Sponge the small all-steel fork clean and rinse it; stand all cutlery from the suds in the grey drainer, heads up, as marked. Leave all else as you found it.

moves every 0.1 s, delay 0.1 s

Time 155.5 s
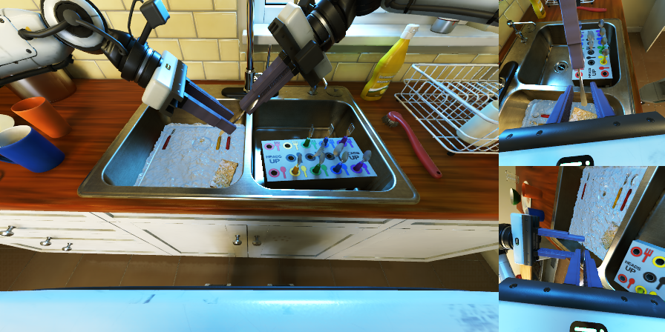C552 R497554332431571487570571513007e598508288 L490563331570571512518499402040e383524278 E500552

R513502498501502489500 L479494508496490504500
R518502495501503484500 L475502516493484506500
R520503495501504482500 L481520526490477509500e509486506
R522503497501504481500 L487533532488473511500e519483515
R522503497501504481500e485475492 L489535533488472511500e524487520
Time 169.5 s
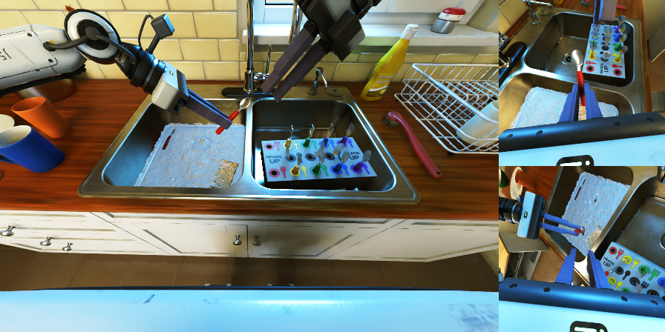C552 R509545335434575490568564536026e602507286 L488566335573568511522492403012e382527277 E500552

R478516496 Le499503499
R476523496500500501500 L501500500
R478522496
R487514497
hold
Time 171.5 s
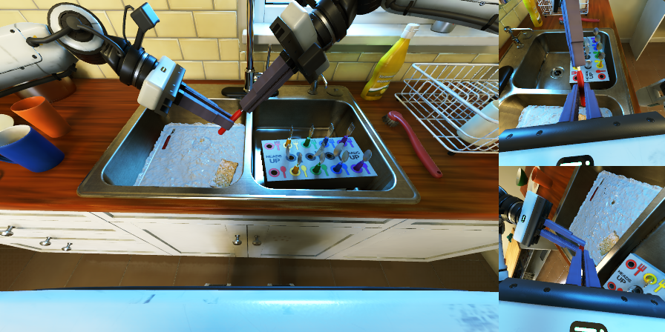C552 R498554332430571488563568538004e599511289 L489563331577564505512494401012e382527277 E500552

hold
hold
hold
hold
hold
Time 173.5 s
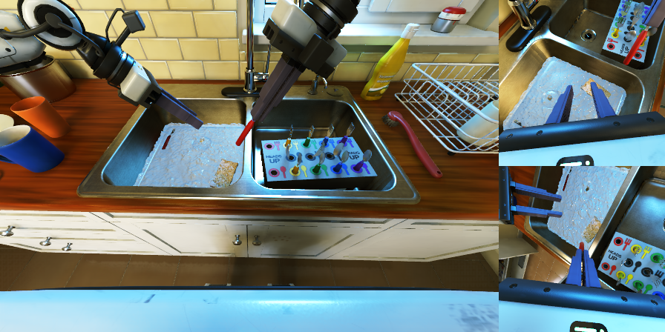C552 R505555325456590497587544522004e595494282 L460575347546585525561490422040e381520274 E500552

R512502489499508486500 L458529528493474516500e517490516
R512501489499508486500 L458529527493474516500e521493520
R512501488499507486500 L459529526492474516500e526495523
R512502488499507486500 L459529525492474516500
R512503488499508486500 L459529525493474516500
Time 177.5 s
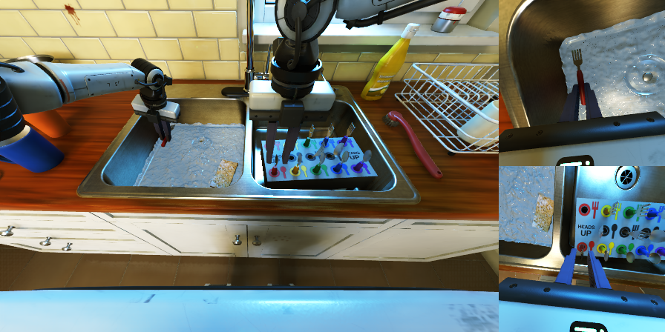C552 R517573313500600500600500497026e581482280 L418610373478596516597524491012e404524294 E500552

R497476505498500506500 L521457492513526494500
R496481510498501511500 L530461486513526493500
R495485513497501513500 L538467481511523492500
R494486513497501514500 L543473477508521491500e477494475
R494487514497501514500 L545478474507520491500e482497479
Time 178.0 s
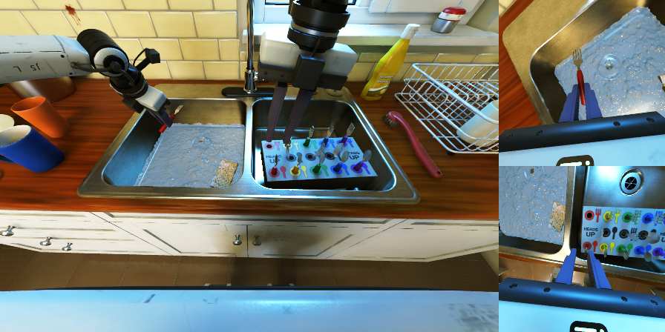C552 R514561318482598496598517496026e590486279 L434589366503590544586520453012e385515277 E500552

R494486514497501514500 L547479472507520491500e484502482
R494486513497501514500 L547480472506519490500e487503485
R494485513497501514500 L547480472506519490500
R494485513497501514500 L547480471506519490500
R494485513497501514500 L546480471506519490500
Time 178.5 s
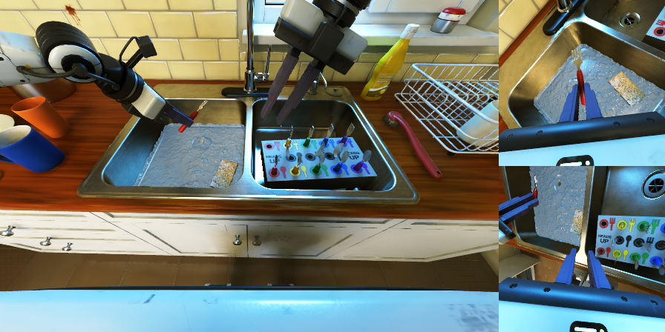C552 R511553326456590491590543492026e597495282 L459577350535580549567515427012e378517269 E500552

R495486514497501514500 L546480471506519491500
R495485514498501514500 L546480470506519491500e499502499
R495485513498501515500 L546479470506519490500e499502500
R493487512497501514500 L542480472506518491500e501503503
R487501506498501508500 L526489482504511494500
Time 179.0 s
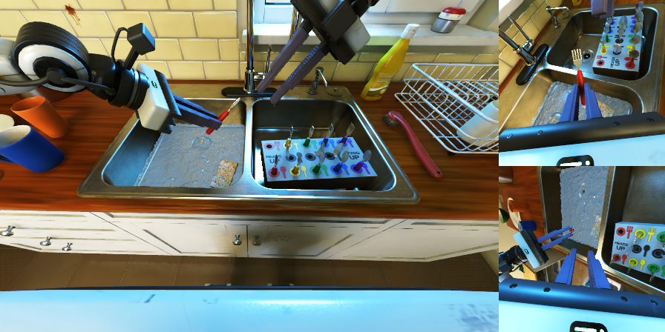C552 R508545333434574488575565488026e601503284 L485565334564565540539516410012e377518268 E500552

R480517499
R476523496e492503507
R478522496e492502506 L499500501
R487514497e495502504
hold
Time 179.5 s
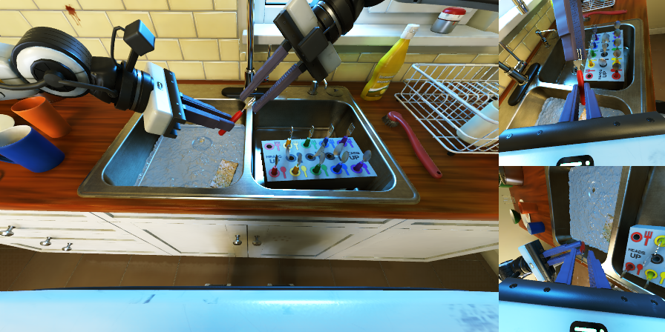C552 R498554332431571487572568487026e598506288 L489563331569562537534517408012e377519268 E500552

hold
hold
R500500500500500500474
hold
hold
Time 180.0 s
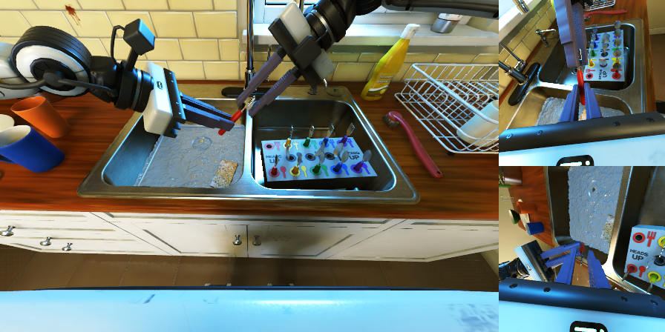C552 R497554332430571487572568487026e598506288 L489563331569562537534517408012e377519268 E500552

hold
hold
hold
hold
hold
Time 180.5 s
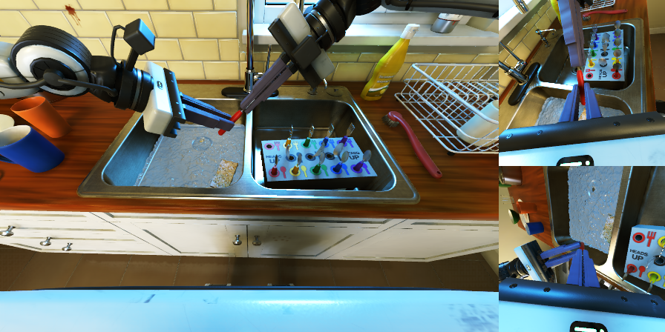C552 R497554332431571487572568487002e597506288 L489563331569562537534517408012e377519268 E500552

L501500500500500500540
L501500500500500500540
L500500500500500500540
L500500500500500500540
L500500500500500500540
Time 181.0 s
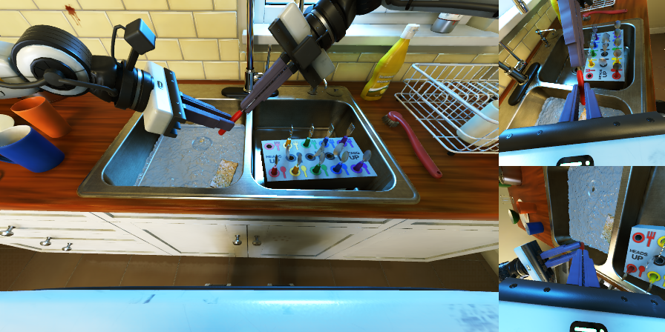C552 R497554332431571487572568487002e597506288 L489563331569562537534517408018e377519268 E500552

L500500500500500500540
L500500500500500500529
hold
hold
hold
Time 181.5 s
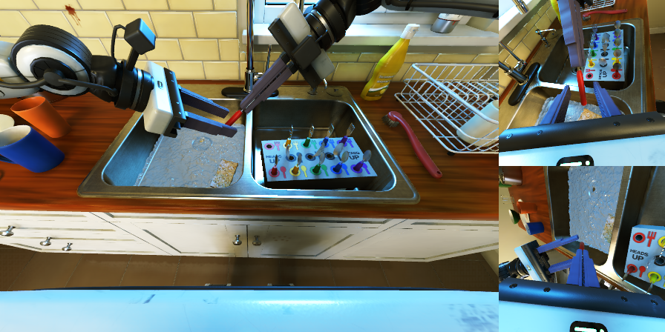C552 R497554332430571487572568487002e598506288 L489563331569562537534517408058e377519268 E500552

hold
hold
R504501502501500495500 L493496497499500501500
R511503504503499486500 L479488492499500502500
R515503505504498480500 L468486491497501506500
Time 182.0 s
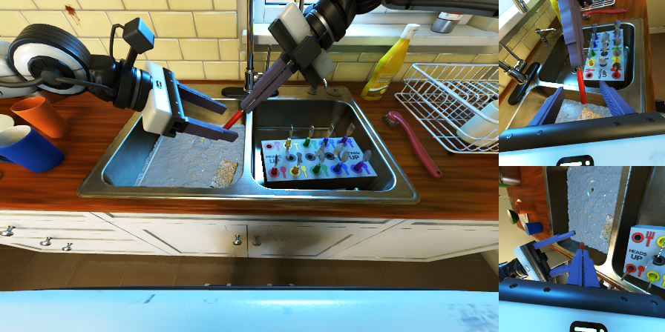C552 R499555333438577488578561489002e595502288 L485560329568564537534517408080e375519265 E500552

R516503505505499478500 L462493494494502512500
R518504506505499477500e472475497 L461500499492502516500
R519504506505499478500e469477498 L461504501492502518500
R518503506505498478500e469481498 L460504500491502518500
R518502506505498478500e468484498 L459504500491502518500
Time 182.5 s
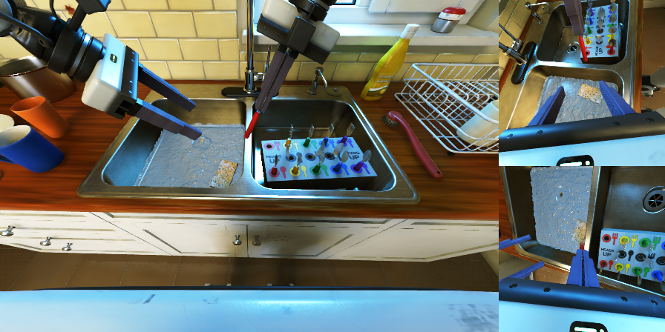C552 R508556336471596494596528494002e579490287 L465560328551582526527513405080e375515263 E500552

R515509505504499480500 L459503501491502519500
R512522504503499485500 L459503501491502519500e511484509
R508524503502499491500 L469503501494501515500
R504513501501500496500 L486501500497500508500
hold
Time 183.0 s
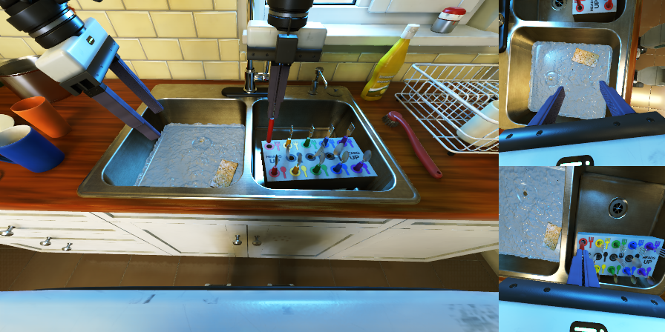C552 R515564338500600500600500497002e570488287 L446561328525596512521507403080e379510266 E500552

hold
hold
R500503500
R500507499
R500512499
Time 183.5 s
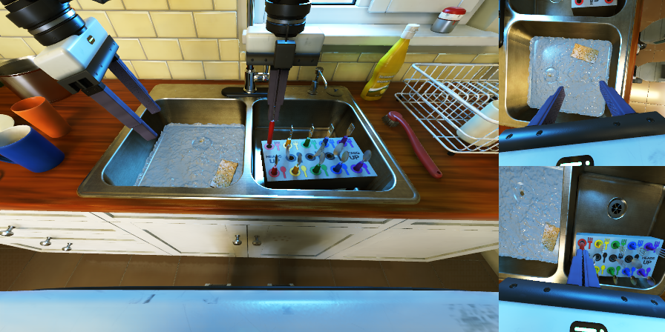C552 R515565338500600500600500497002e570489288 L446561328524596511521506403080e379509266 E500552

R500516500
R500522500
R500527500
R500525500e499506504
R500518500
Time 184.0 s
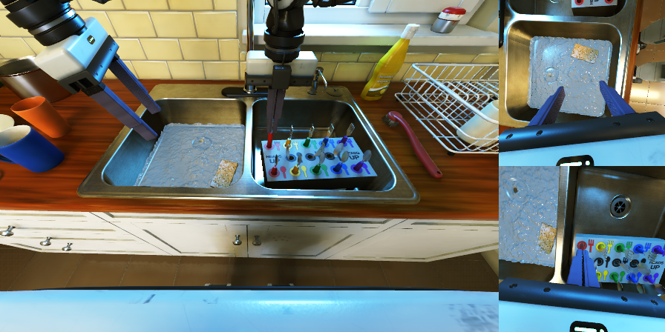C552 R515577338500600500600500497002e571493290 L446561328524596512521506403080e379509266 E500552

R499509500
hold
hold
hold
R500499500500500500524
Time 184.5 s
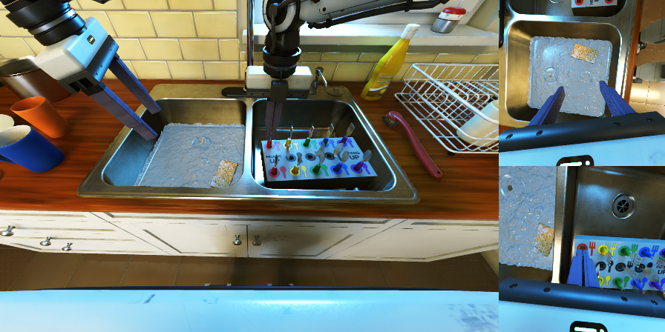C552 R515580338500600500600500497002e570493291 L446561328524596512521506403080e379509266 E500552

hold
R500500500
hold
hold
hold
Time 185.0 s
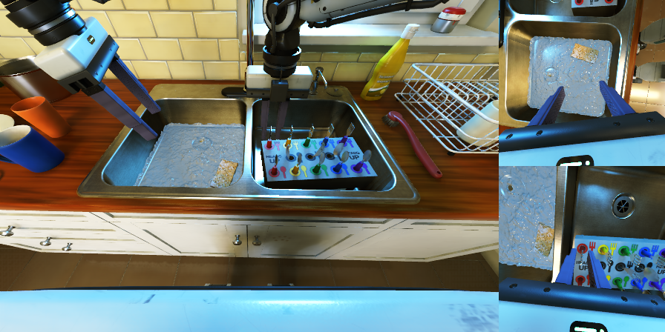C552 R515580338500600500600500497026e570493291 L446561328524596512521506403080e379509266 E500552

R500489500
R500468500
R500454500
R500451499e497484489 L500500500
R500463500e496488491
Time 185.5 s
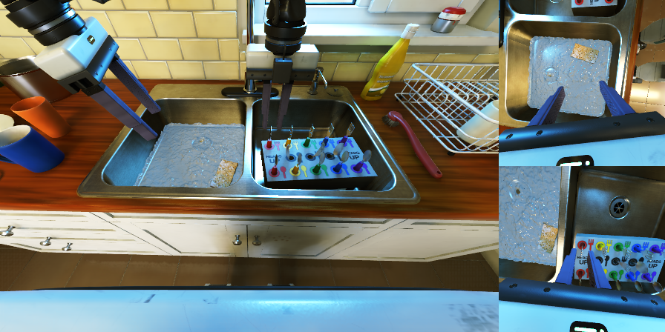C552 R515565338500600500600500497026e570488287 L446561328524596512521506403080e379509267 E500552

R500484500e497495496
R500498500
hold
hold
R517496488500500500540 L500500500500500500540
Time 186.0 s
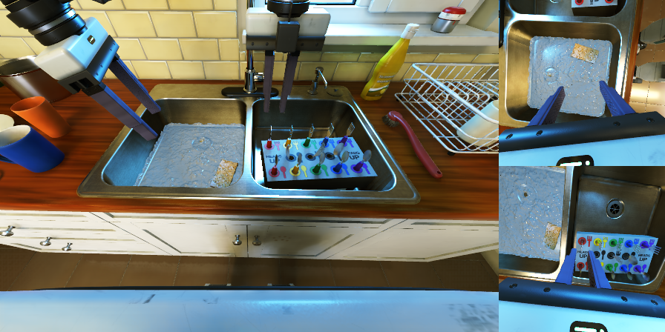C552 R515558338500600500600500497026e569486286 L446561328524596511521506403080e379509266 E500552

R533491476500500500540 L500500500500500500540
R539488471500500501540 L501499499500500500540
R539488471500500500540e540490473 L500500500500500500540
R538489471499500499540e537492472 L499500501500500500527
R538489471499500499540e536497472
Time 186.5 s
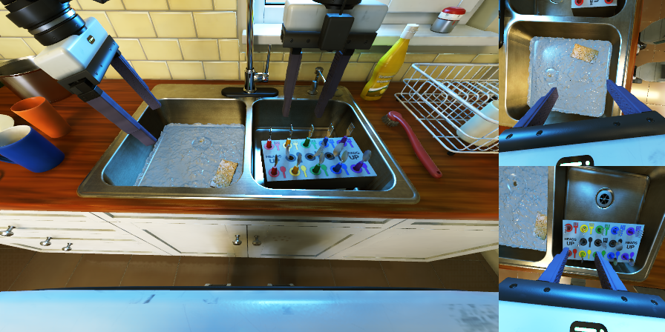C552 R533553325499600501600501497066e592481273 L446561328524596511521506403120e379509266 E500552

R539489471499500500540e539506475
R539489471499500500531e541513476
R539489472
R536490473
R522494483
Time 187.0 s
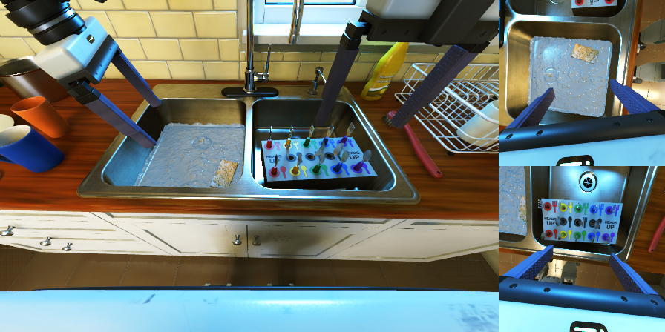C552 R554547309499600501600501497128e613487258 L446561328524596511521506403128e379509266 E500552

R508498495e505505499
hold
L500501500
hold
hold
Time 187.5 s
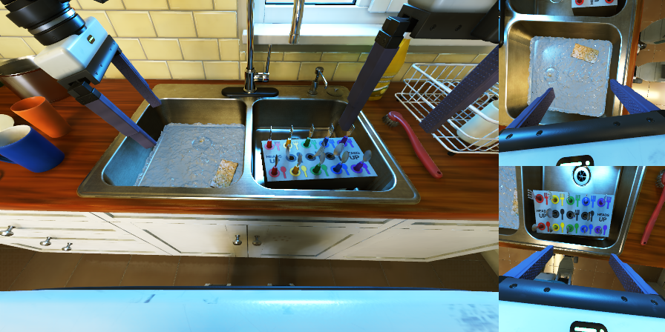C552 R558546306499600500600501497128e615488257 L446561328524596511521506403128e379509267 E500552

hold
hold
hold
hold
hold
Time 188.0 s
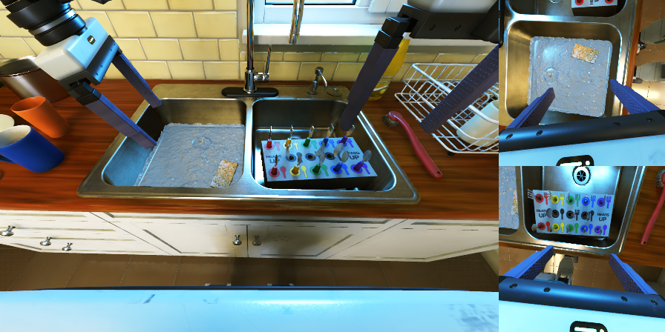C552 R558546306499600500600501497128e614488257 L446561328524596511521506403128e379509266 E500552

hold
hold
hold
hold
hold
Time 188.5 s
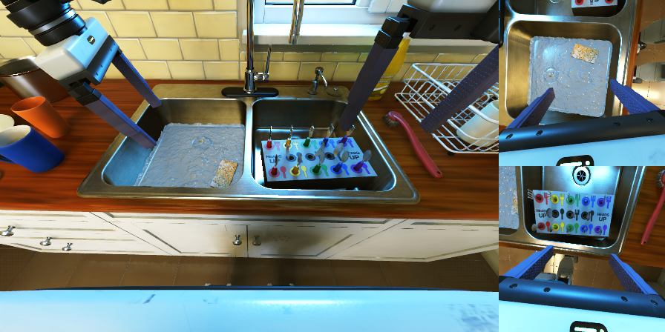C552 R558546306499600500600501497128e614488257 L446561328524596511521506403128e379509266 E500552

hold
hold
hold
hold
hold
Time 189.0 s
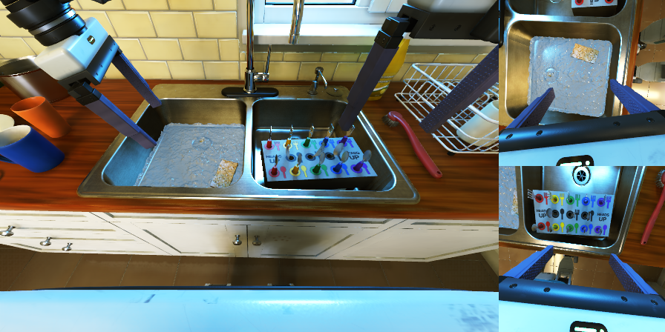C552 R558546306499600500600501497128e614488257 L446561328524596511521506403128e379509266 E500552

done
